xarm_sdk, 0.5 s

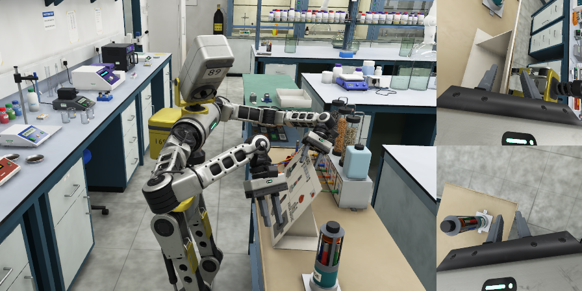R 387 -429 314, 32 -38 -87, -77 -64 0, 27. L 486 102 255, -27 -69 -67, -86 -13 49, 50. Base. Camera 421 -1291 886, -20 90 -38, 97 23 2
right.set_servo_cartesian([387.2, -429.2, 314.0, 180.0, -29.9, -50.3])
right.set_gripper_position(206)
left.set_servo_cartesian([485.6, 101.8, 254.8, 144.0, -34.2, -59.1])
left.set_gripper_position(388)
base.move(0.0, 0.0, 0.0)

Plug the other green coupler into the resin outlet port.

right.set_servo_cartesian([387.2, -429.2, 314.1, 180.0, -29.9, -50.3])
left.set_servo_cartesian([493.7, 141.2, 309.1, 146.8, -31.7, -60.6])
